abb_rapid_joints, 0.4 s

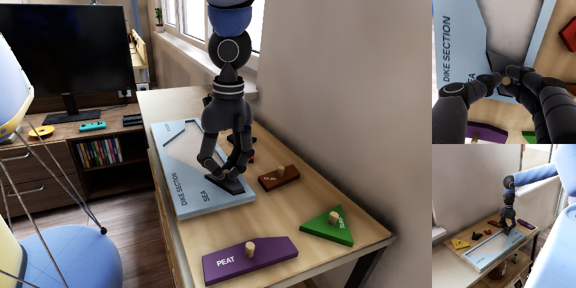R joints 113 64 -122 124 -76 1 143, 590 -415 62, 0 -1 -100, 100 8 0, 3, tips 0 -15 177, 15 11 178, -15 11 178. Torso joints 577. Camera 379 -801 388, 38 78 -50, 90 -43 1
MoveAbsJ [112.7,64.5,-121.6,124.0,-76.4,1.5,142.6], vmax, fine, tool0;
g_MoveTo 3.2;
Set_thumb [0.0,-14.6,176.7];
Set_index [15.2,11.4,178.0];
Set_middle [-15.2,10.8,178.0];
Set_torso [576.8];

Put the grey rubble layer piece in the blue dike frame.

MoveAbsJ [112.5,65.5,-121.6,123.5,-76.1,1.0,141.2], vmax, fine, tool0;
g_MoveTo 0.0;
Set_thumb [0.0,-12.0,175.8];
Set_index [15.2,9.5,177.2];
Set_middle [-15.2,9.1,177.3];
